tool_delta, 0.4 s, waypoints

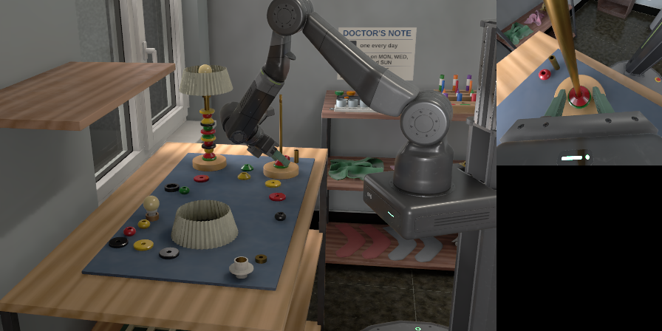R 86 643 1814, 62 71 34, 48 0 -88, 51. Base. Camera 699, -1 34 94, 100 2 0

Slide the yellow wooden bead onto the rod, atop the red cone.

R400509381511498489500 B500500500
